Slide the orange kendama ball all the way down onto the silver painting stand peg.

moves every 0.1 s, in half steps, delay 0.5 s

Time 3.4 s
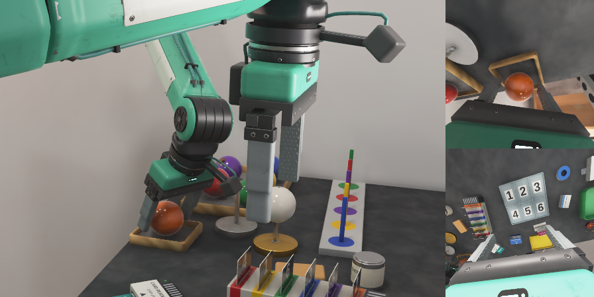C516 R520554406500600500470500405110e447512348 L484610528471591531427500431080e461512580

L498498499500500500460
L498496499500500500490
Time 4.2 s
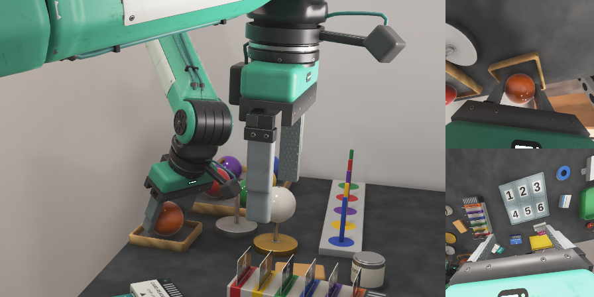C516 R520554406500600500470500405110e447512348 L484611528471591531427500431059e461511580

L506496487470504476500
L507498485470506476500
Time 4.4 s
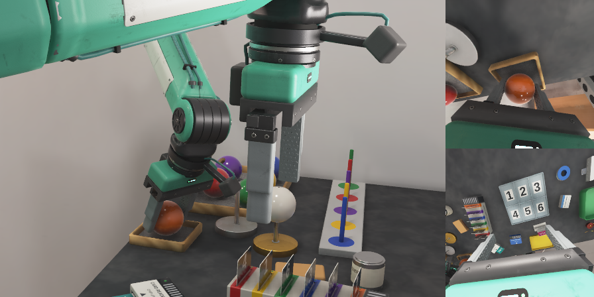C516 R520554406500600500470500405110e447512348 L484610528473592528427500432059e459512582

L507498485472506477500
L505496484470504476500
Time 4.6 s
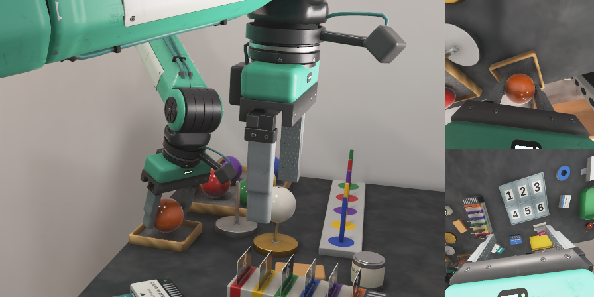C516 R519554406500600500470500405110e447512348 L484609527480596519426498433059e451516589

L505496484470504476500e419606512
L506498487470504476500
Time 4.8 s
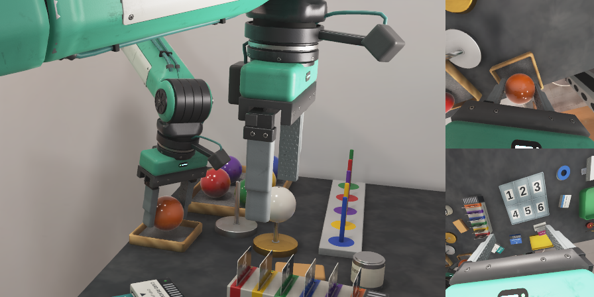C516 R519554406500600500470500405110e447512348 L485609527489599509425498434059e443523595

L505498489472504477500
L504500491470506476500
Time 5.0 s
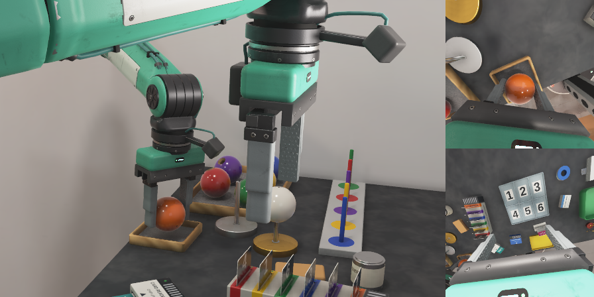C516 R519554406500600500470500405110e447512348 L486609525498600498423497436059e434534601

L501504491470506476500
L501504491470504476500
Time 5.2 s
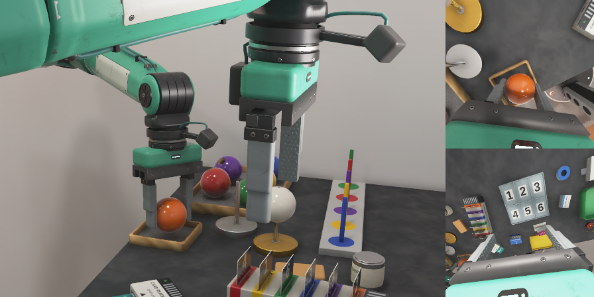C516 R520554406500600500470500405110e447512348 L487609524507599486422497438059e424547603

L502502489472504477500
L504500491475504479500
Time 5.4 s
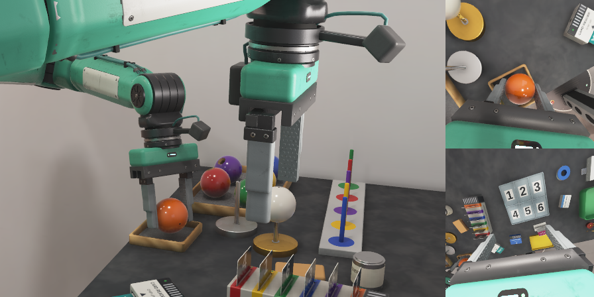C516 R519554406500600500470500405110e447512348 L488609522515596475420497440059e415558604

L503498492478504483500
L502500494486502489500
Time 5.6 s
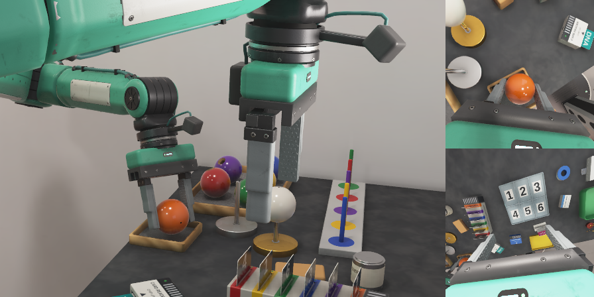C516 R520554406500600500470500405110e447512348 L488609522523591464419497442059e406568602

L500502496
hold
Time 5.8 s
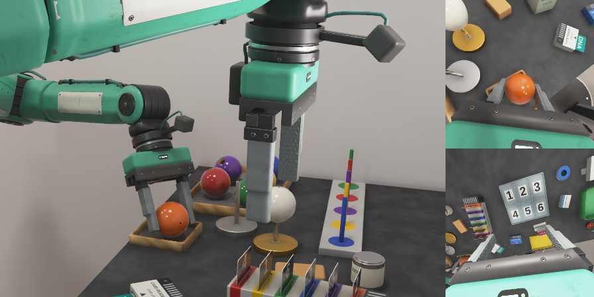C516 R519554406500600500470500405110e447512348 L489610521530583454417498444059e397576600

L498500499500500500517
hold
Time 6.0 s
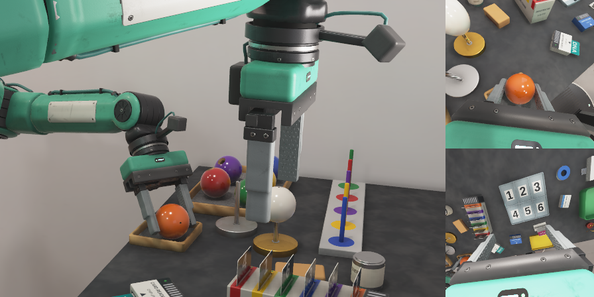C516 R519554406500600500470500405110e447512348 L489610520535576445416499445059e390582597

hold
hold
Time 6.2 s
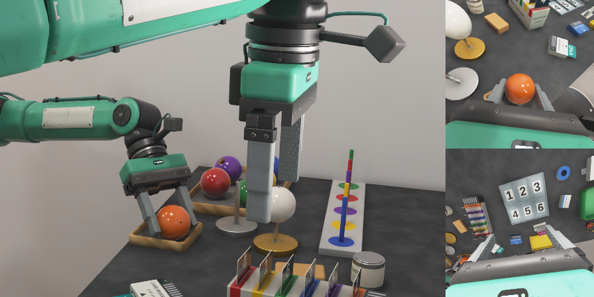C516 R519554406500600500470500405110e447512348 L490610519538571440416500446059e387585595

L498498499502500501504
L497494501510500507500
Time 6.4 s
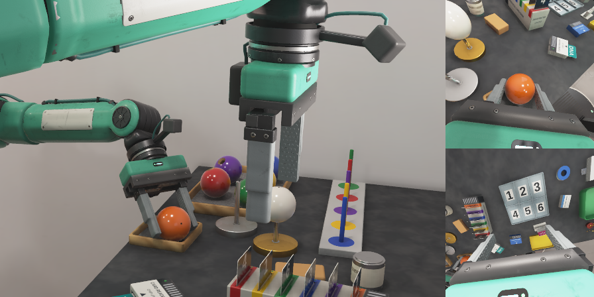C516 R520554406500600500470500405110e447512348 L490611519538571440416500446059e387585594

L496492500518500512500
L496492500524500515500
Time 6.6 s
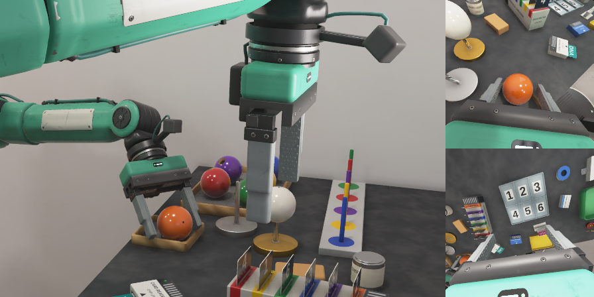C516 R519554406500600500470500405110e447512348 L490611519538570440416500446076e387585594

L496494502527500517500
L496496502529500518500e577428528
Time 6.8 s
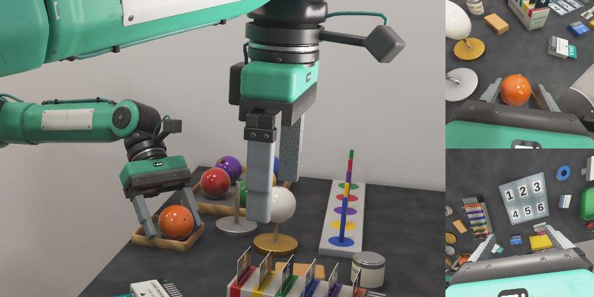C516 R519554406500600500470500405110e447512348 L490611519538570440416500446076e387585594

L496496502527500517500
L494498501525500516500
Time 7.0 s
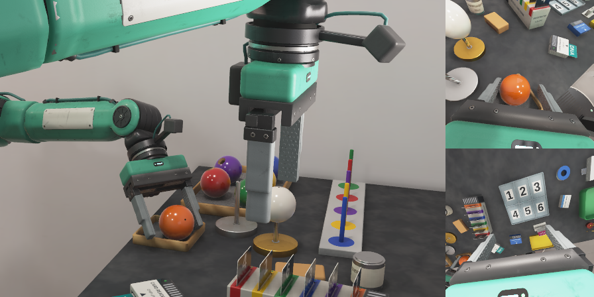C516 R519554406500600500470500405110e447512348 L490610519537573443416500446080e389584596

L494498501520500513500
L497498501512500508500
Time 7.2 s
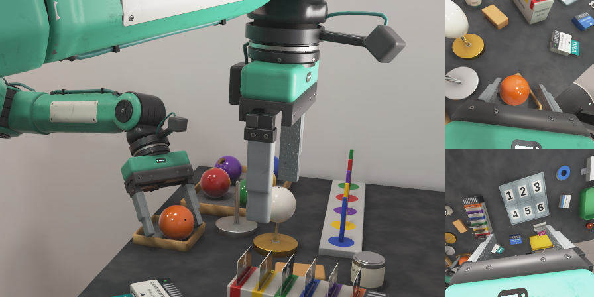C516 R520554406500600500470500405110e447512348 L490610519533580449416500446080e395579598

L497498501
hold
